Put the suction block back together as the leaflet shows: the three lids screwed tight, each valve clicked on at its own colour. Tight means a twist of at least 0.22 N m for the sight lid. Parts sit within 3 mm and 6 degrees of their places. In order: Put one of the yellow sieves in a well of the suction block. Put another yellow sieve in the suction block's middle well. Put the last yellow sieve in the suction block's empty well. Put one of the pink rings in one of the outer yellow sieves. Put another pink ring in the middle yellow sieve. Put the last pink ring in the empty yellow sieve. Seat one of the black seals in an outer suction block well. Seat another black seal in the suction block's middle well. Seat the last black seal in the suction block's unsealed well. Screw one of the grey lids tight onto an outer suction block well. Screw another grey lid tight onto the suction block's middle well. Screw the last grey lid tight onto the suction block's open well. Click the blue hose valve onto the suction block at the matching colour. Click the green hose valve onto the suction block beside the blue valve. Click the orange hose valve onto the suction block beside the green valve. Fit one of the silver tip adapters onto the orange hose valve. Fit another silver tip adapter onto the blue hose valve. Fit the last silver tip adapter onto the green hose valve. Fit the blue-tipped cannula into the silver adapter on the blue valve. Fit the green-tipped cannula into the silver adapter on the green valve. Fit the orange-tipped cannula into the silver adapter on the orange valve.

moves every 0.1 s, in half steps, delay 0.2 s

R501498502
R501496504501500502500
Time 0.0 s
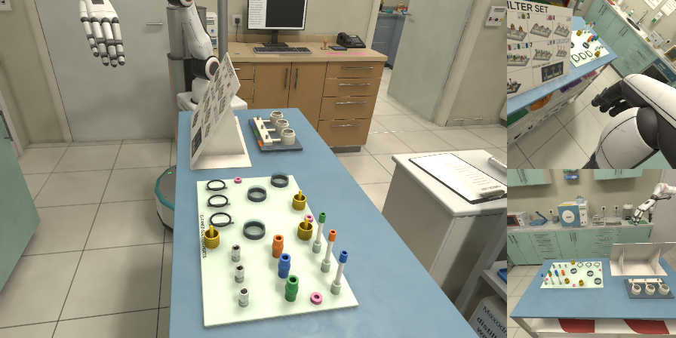C531 R385569542500600500549499413137t521485675i530648677m506649678r482650673l460647646e424528648

R497494507505500504500
R493488515511498509500
R488482521518496514500
R486478525524494520500
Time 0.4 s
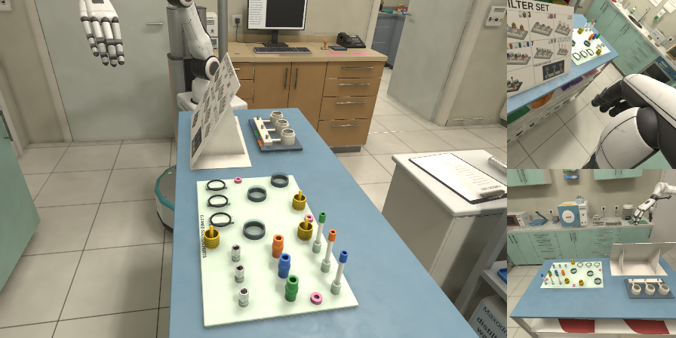C531 R384568543499600502549503413137t521485675i530648677m506649678r482650673l460647646e424528648

R481478528530494521500
R481476531531494522500
R481476531531494522500
R484476529530496521500
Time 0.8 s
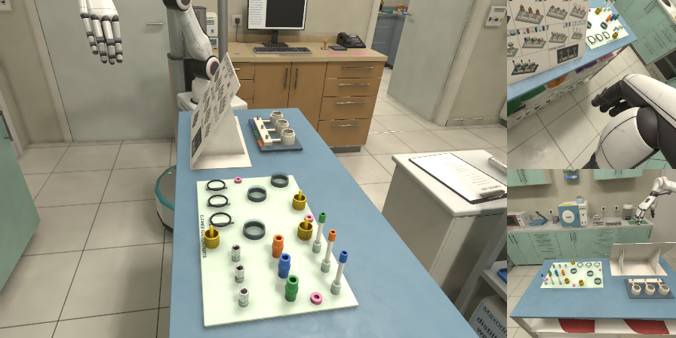C531 R379563549484597520551525418137t521484675i530649677m506649678r482650673l460647646e421531642

R483480527527496517500
R489486523522496514500
R493492517515498511500
R498494511509500506500
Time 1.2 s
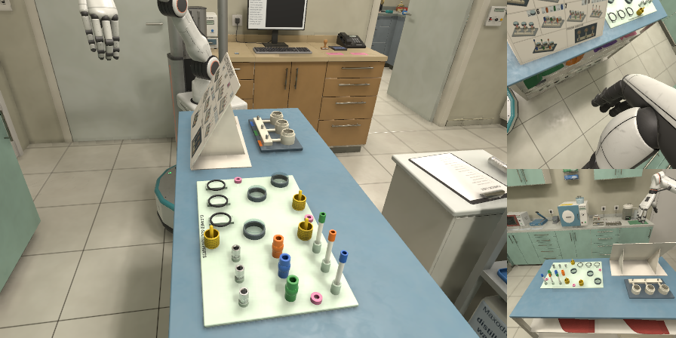C531 R374558556470588537549547427137t521484675i530649677m506649678r482650673l460647646e419536632

hold
R502500503503500500500
R502500503
hold
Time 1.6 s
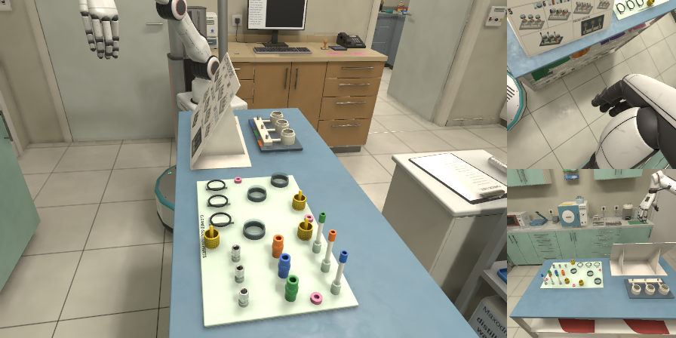C531 R373557558467585541547553429137t521484675i530649677m506649678r482650673l460647646e418539629

B499498502
B497494508
B493488517
B490482525
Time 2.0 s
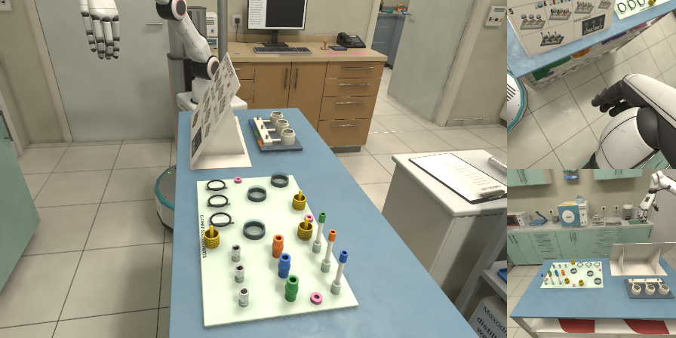C531 R374557558466585541548553430137t521484675i530649677m506649678r482650673l460647646e418539628

B486476533
B484470541
B481464550
B479459556
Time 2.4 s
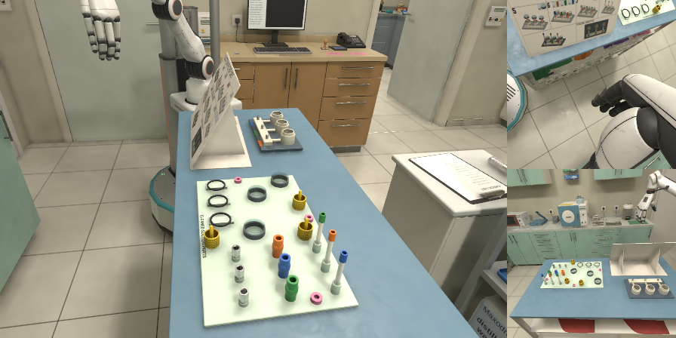C531 R375557553463585538553553434137t521484675i530649677m506649678r482650673l460647646e414539627

B477455561
B475450568
B474448571
B472445575
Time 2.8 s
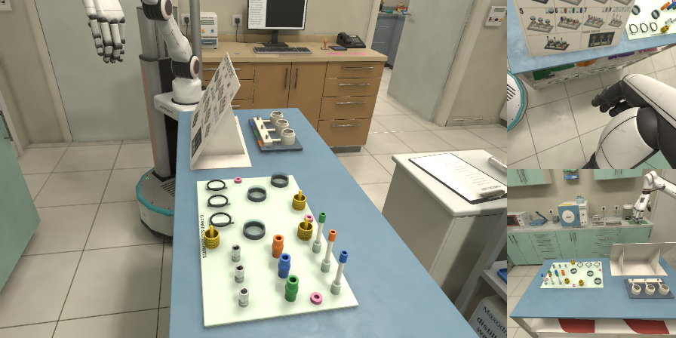C531 R379557542457585531564553445137t521484675i530649677m506649678r482650673l460647646e405539622

B471442580
B470440582
B470439583
B471440581
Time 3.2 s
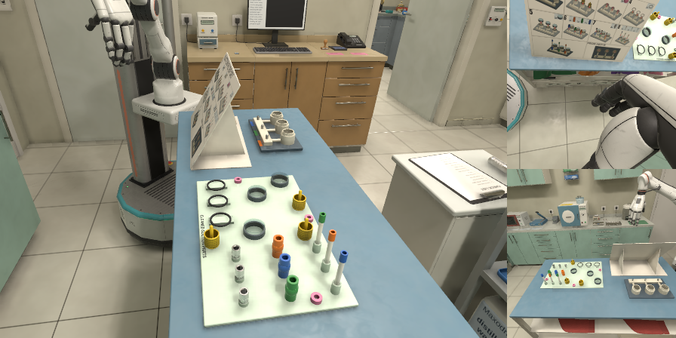C531 R387557530451585521575553461137t521484675i530649677m506649678r482650673l460647646e394539614

B470438584
B471441580
B471442580
B472444577
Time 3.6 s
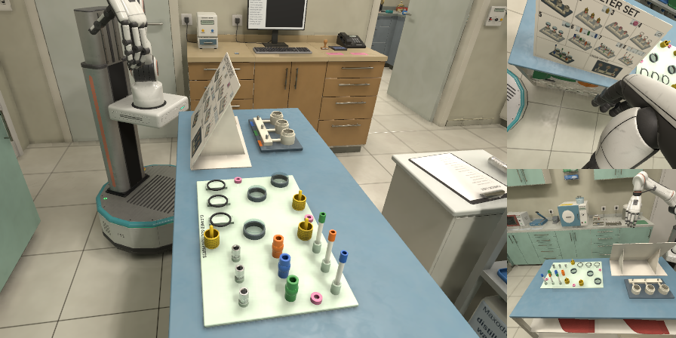C531 R398557519447585508582553481137t521484675i530649677m506649678r482650673l460647646e384539603

B474448571
B476451566
B477454563
B478459557
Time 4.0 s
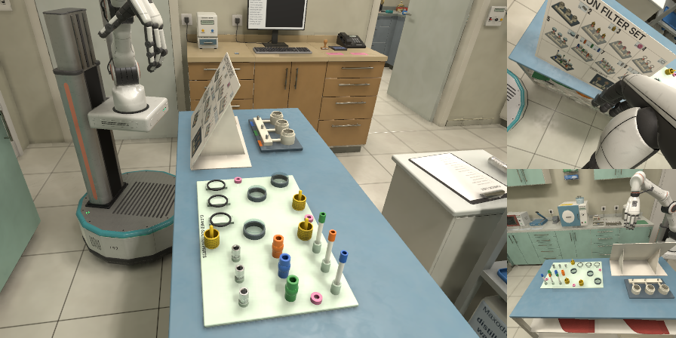C531 R410557513447585496585553499137t521484675i530649677m506649678r482650673l460647646e378539590

B481466548
B484471541
B487475534
B490481526
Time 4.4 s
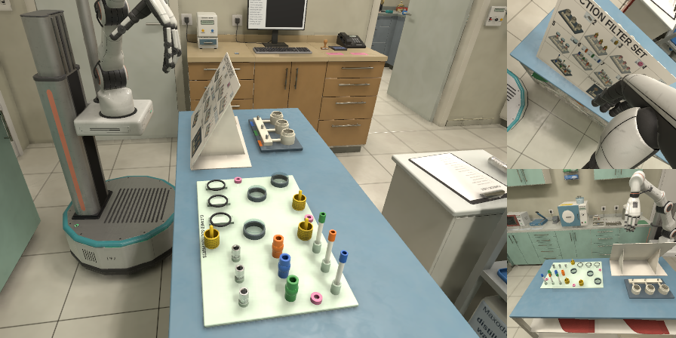C531 R420557510448585487584553513137t521484675i530649677m506649678r482650673l460647646e375539580

B493488517
B496494509
hold
hold
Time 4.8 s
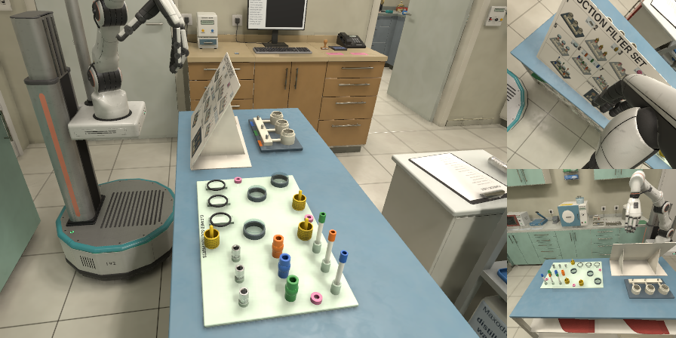C531 R424557508449584484582553519137t521484675i530649677m506649678r482650673l460647646e375539575

hold
B500498500
B500492500
B501484500
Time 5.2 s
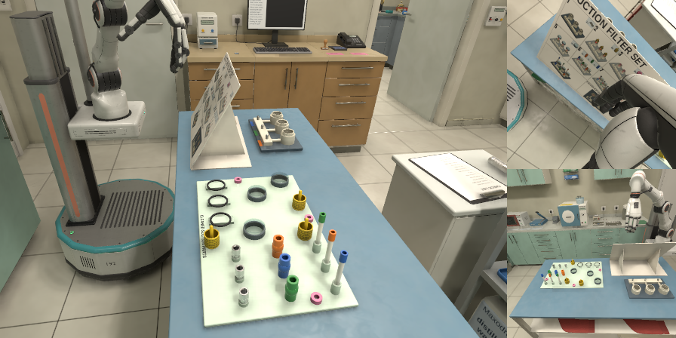C531 R425557509449585484582553519137t521484675i530649677m506649678r482650673l460647646e375539575

B501476500
B501469500
B501461500
B502455500
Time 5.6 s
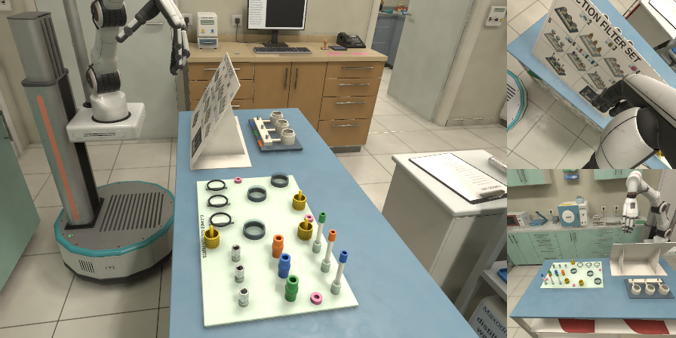C531 R426557501449585483582553519137t521484675i530649677m506649678r482650673l460647646e376539569

B502449500
B503443500
B503439500
B503435500
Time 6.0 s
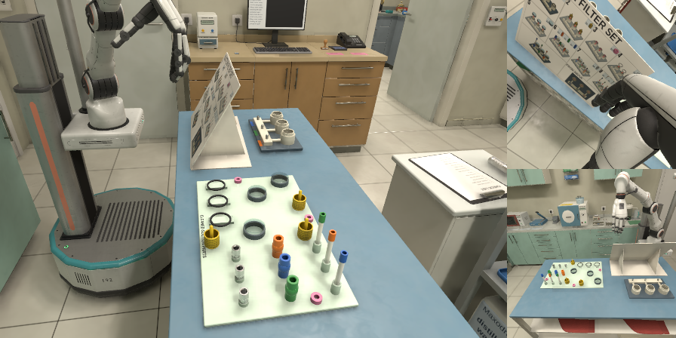C531 R430557481449585483582553519137t521484675i530649677m506649678r482650673l460647646e379539550

B502433500
B503430501
B503430501
B503430500
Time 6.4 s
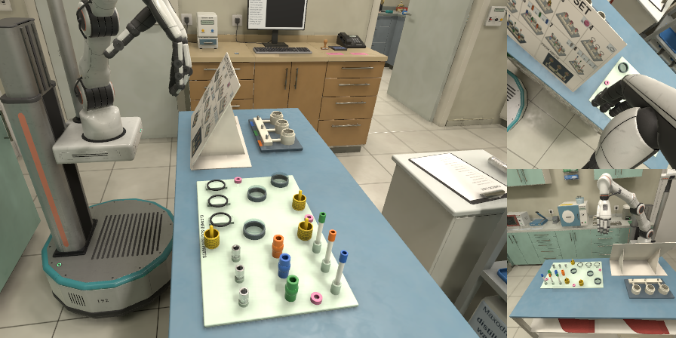C531 R436557453449585483582553519137t521484675i530649677m506649678r482650673l460647646e385539523

B503430500
B503431500
B503433500
B502436500
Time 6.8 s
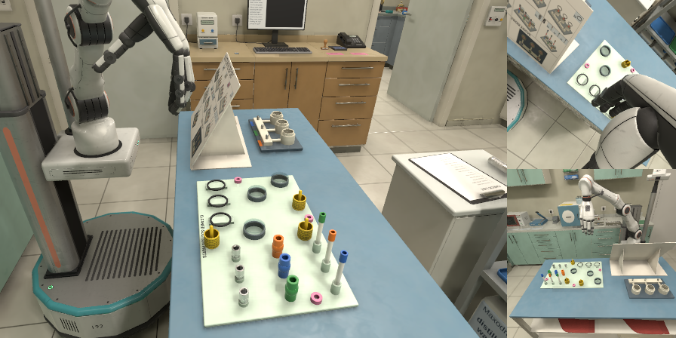C531 R442557422449585484582553519137t521484675i530649677m506649678r482650673l460647646e391539493

B502441500
B502446500
B502451500
B502456500
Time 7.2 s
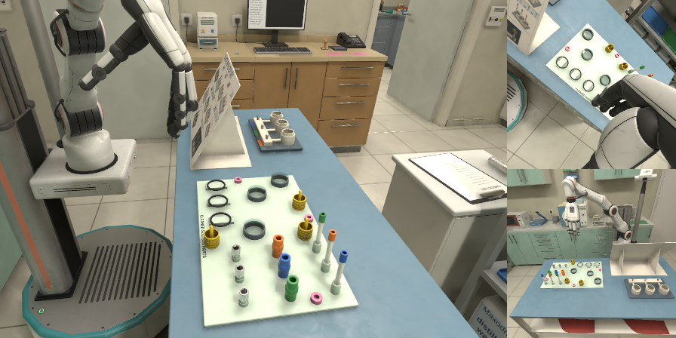C531 R447557396449585484582553519137t521484675i530649677m506649678r482650673l460647646e396539465

B502463500
B501470500
B501478500
B501486500
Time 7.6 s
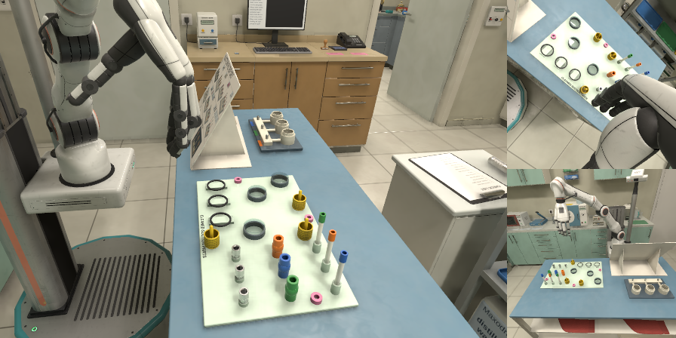C531 R451557378449585484582553519137t521484675i530649677m506649678r482650673l460647646e400539447

hold
hold
hold
hold
